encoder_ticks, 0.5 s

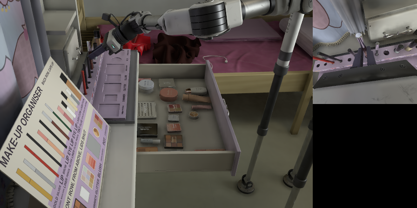R joints -25 89 110 96 153 57 88, 896 -224 249, 80 -14 -58, -17 -99 0, 12. Torso joints 665. Base. Camera 884 899 804, -17 -80 -58, -98 20 2
1769,3059,3294,3143,3792,2697,3055,12,665,0,0,2048

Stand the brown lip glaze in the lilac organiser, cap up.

1769,3056,3297,3134,3795,2692,3057,9,665,0,0,2048
